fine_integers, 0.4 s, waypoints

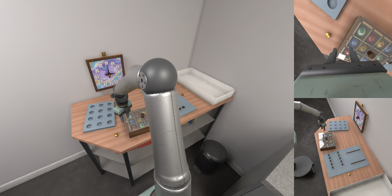R 525 -4 132, 0 0 -100, 47 -88 0, 39. Camera 8 109 704, 69 -37 -62, -47 -88 0
52519,-370,13168,30484,7561,43,3897

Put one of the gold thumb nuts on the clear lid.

52209,4828,11444,29108,11781,40,3897
